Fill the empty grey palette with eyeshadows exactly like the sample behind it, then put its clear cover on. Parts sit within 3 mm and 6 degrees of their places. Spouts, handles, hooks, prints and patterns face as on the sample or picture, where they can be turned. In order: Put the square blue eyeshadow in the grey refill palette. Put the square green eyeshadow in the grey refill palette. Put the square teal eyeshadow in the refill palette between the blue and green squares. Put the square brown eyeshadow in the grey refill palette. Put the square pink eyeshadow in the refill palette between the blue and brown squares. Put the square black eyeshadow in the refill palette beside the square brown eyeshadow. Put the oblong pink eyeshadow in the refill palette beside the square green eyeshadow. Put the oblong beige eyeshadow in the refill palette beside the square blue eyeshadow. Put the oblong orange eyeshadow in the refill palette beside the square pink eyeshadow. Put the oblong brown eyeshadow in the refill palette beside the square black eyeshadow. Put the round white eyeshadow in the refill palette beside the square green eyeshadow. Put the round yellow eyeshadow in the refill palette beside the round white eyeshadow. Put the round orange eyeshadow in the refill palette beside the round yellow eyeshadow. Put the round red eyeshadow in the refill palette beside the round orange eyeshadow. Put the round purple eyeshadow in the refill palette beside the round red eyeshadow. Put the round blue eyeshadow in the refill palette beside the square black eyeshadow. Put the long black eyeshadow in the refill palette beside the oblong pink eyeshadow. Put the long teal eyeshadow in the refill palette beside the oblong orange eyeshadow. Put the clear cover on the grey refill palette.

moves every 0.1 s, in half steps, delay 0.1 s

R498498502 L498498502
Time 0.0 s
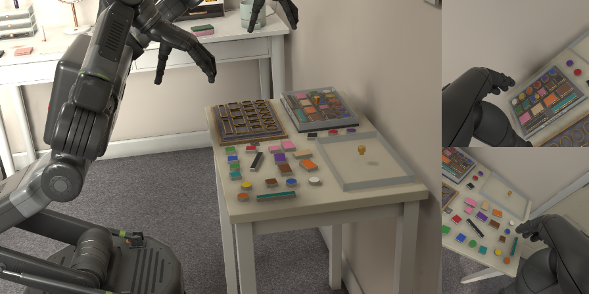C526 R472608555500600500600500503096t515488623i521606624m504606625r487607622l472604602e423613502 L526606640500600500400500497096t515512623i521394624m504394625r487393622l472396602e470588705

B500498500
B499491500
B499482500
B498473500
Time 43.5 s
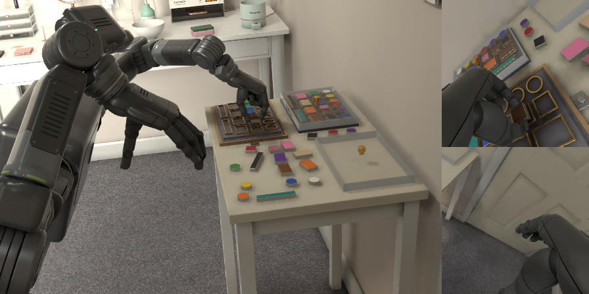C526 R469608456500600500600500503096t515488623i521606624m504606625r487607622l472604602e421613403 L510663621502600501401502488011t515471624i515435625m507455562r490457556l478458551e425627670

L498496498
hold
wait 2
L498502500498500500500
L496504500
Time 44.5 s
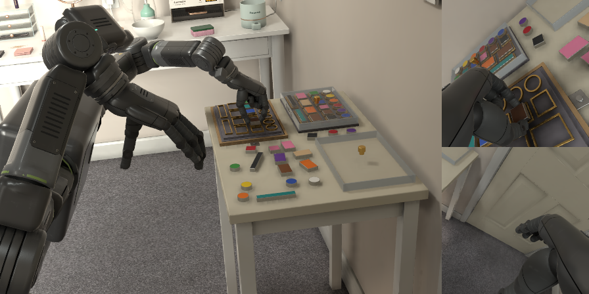C526 R469608456500600500600500503096t515488623i521606624m504606625r487607622l472604602e421613403 L510664621502600500401502488011t515471624i515435625m507455562r490457556l478458551e425628670

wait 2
Lt501496499i501504499
Lt499500500i500501500
Lt500501500i500499500
Lt500502500i500498500
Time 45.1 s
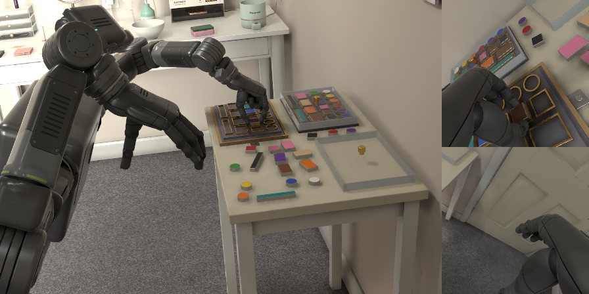C526 R469608456500600500600500503096t515488623i521606624m504606625r487607622l472604602e421613403 L510665621502600500401502488013t515472624i515434625m507455562r490457556l478458551e425628670

Lt500502500i500498500
Lt500503500i500497500
Lt500504500
Lt500504500i500499500
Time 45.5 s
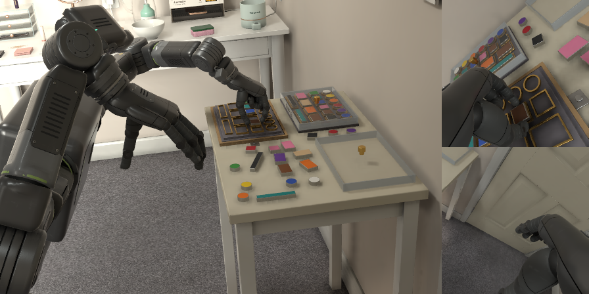C526 R469608456500600500600500503096t515488623i521606624m504606625r487607622l472604602e421613403 L510664621502600500401502488015t515473624i515431625m507455562r490457556l478458551e425628670

Lt500505500
hold
Lt500505501
Lt500505501
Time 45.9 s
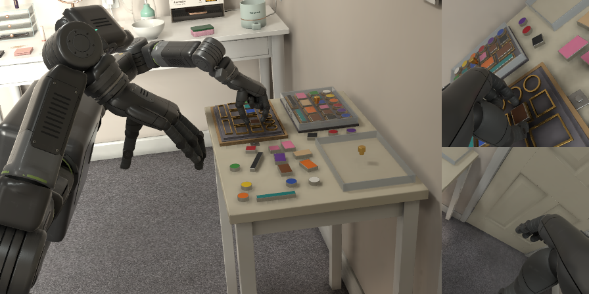C526 R469608456500600500600500503096t515488623i521606624m504606625r487607622l472604602e421613403 L510664621502600500401502488016t515474624i515431625m507455562r490457556l478458551e425628670

hold
Lt500506501
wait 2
L498498500t501507501
L500496500
L501486492500506500500
L504476484500514500500t500507501
L507474477500526500500t500503501m500501502r500501501l500501501
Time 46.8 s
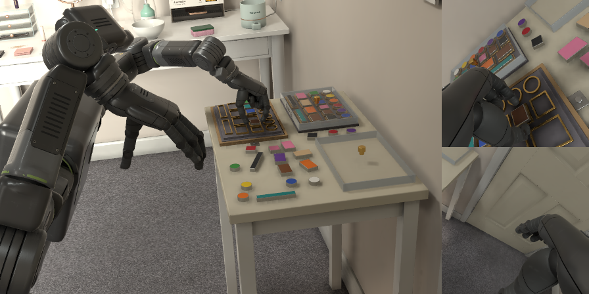C526 R469608457500600500600500503096t515488623i521606624m504606625r487607622l472604602e421613403 L510663620502600500401502490021t515479624i515431625m507455562r490457556l478458551e425628670

L509482473500536500500t500498500m500501506r500503503
L509490471500542500500t500496500i500499500m499500507r500502506l501502505
L508494469500544498500m499500506l501501504
L508496469500542498500m500500502r500500503
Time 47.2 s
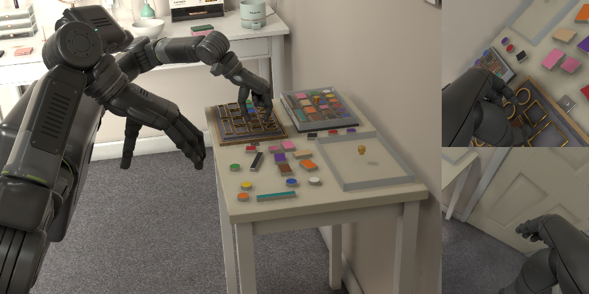C526 R469608456500600500600500503096t515488623i521606624m504606625r487607622l472604602e421613403 L512660615502600499401502513020t515478625i515430625m506456568r490460560l478460554e427627669

L508498469500542500500m500500502r500500502l501501503
L509498471500542500500m500500502r500500502e519496492
L509498471498544500500r500500502l500501503e519496492
L507498471498542498500m500500502r500500502e521496490
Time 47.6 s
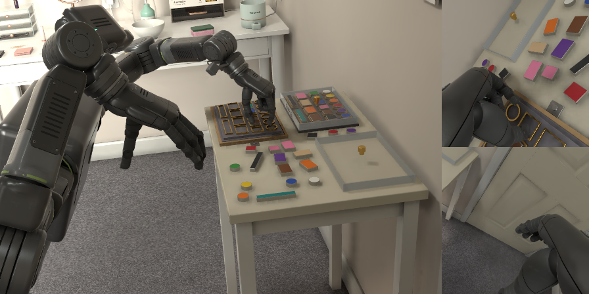C526 R469608456500600500600500503096t515488623i521606624m504606625r487607622l472604602e421613403 L514660609502600499409502541020t515477625i515429625m506456571r490460563l479461557e430627668

L508498469500544500500m500500502r500500502
L510498469500544500500m500500502r500500502l500499501
L510498469500542500500m500500502
L507498471500542498500
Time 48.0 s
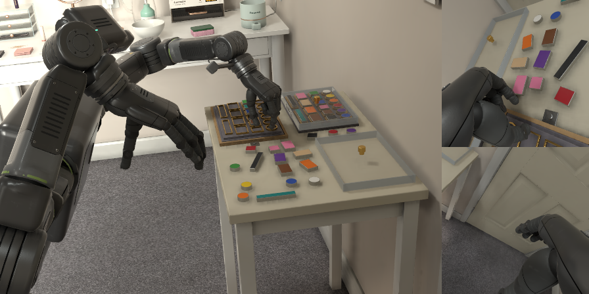C526 R469608456500600500600500503096t515488623i521606624m504606625r487607622l472604602e421613403 L516660603501600498424502565020t515477625i515429625m506456573r490460566l478461559e435627666

L508498469500542498500
L509498471500542500500
L510500469500544500500
L510500469500544500500
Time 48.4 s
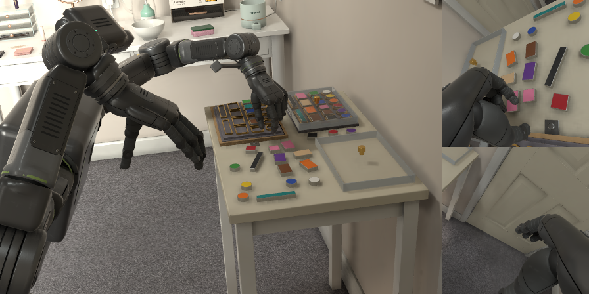C526 R469608456500600500600500503096t515488623i521606624m504606625r487607622l472604602e421613403 L518661597501600498445502584019t515477625i515429625m506456574r490460566l478461560e442628662

L507500471500542500500
L507502471500542500500e542500469
L507504471500540500500
L507514473500530500500
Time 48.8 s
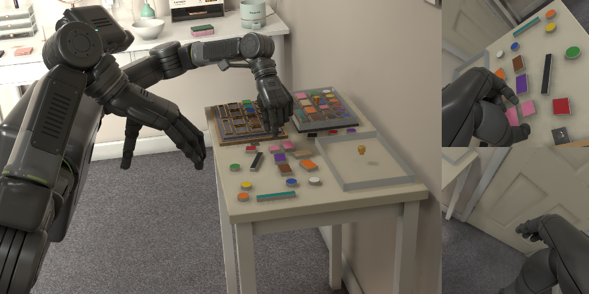C526 R469608456500600500600500503096t515488623i521606624m504606625r487607622l472604602e421613403 L520661591501600498471502596019t515477625i515429625m506456574r490460566l478461560e450629657

L505522478500518500500
L501518488
L500506496
hold
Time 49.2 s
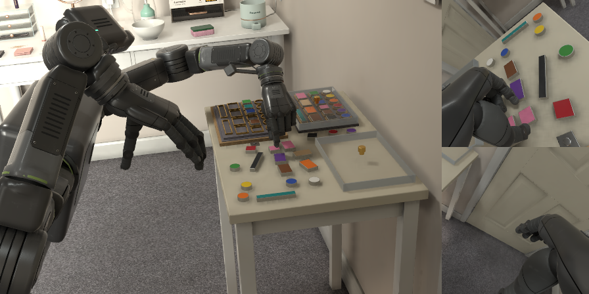C526 R469608456500600500600500503096t515488623i521606624m504606625r487607622l472604602e421613403 L521665587500600498482502598019t515477625i515429625m506456574r490460566l478461560e455630653

hold
hold
L498512502
L496522502500502498500
L496530502
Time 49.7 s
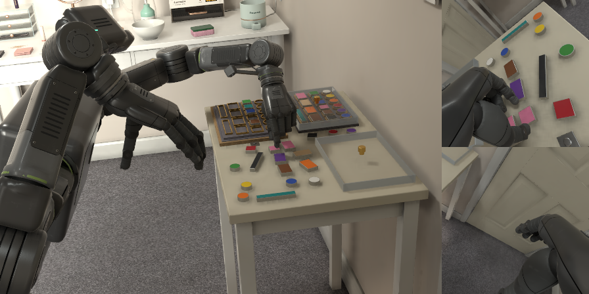C526 R469608456500600500600500503096t515488623i521606624m504606625r487607622l472604602e421613403 L521666587500600498482502598019t515477625i515429625m506456574r490460566l478461560e455630653

L498524502
L498514502
hold
hold
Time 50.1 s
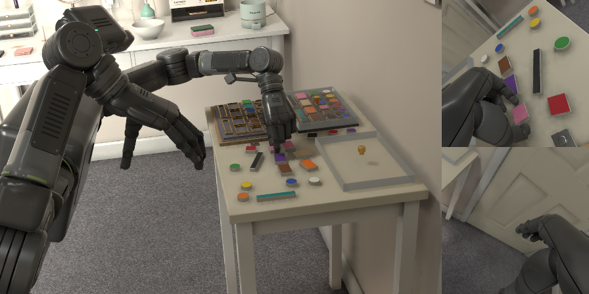C526 R469608456500600500600500503096t515488623i521606624m504606625r487607622l472604602e421613403 L521670587501600498483502599019t515477625i515429625m506456574r490460566l478461560e455633653

Lt500494500i500505500
hold
Lt500493500i500505500
Lt500493499i500505500
Lt500493499i500505500
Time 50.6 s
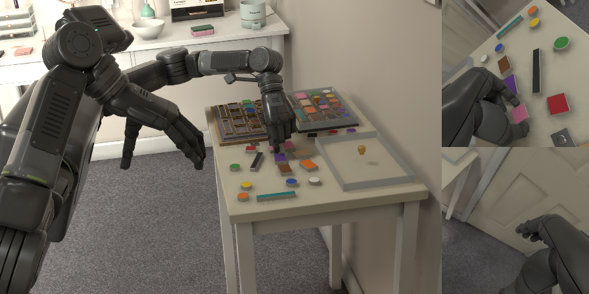C526 R469608456500600500600500503096t515488623i521606624m504606625r487607622l472604602e421613403 L521670588501600498483502599014t515474625i515434626m506456574r490460566l478461560e455632653

Lt500495499i500503499
Lt501492498i501507498m500500498r500500498l501500498
Lt501489497i502509497m500500497r500500497
L498492500498498500500i501508498m500500497l501500497
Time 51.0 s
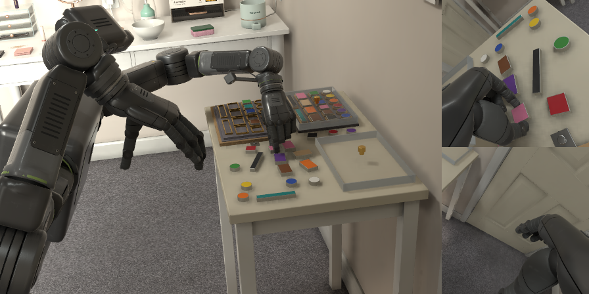C526 R469608456500600500600500503096t515488623i521606624m504606625r487607622l472604602e421613403 L521670588501600498483502599012t515473625i515435626m506456574r490460566l479461559e455633653

L498474502498492500500t501489497i501509497m500500497r500500497
L497456506498480500500i501509498m500500497r500500497l500500498
L494450513500468500500m500500497r500500497l500500498e478472518
L491460523500460500500e467474524
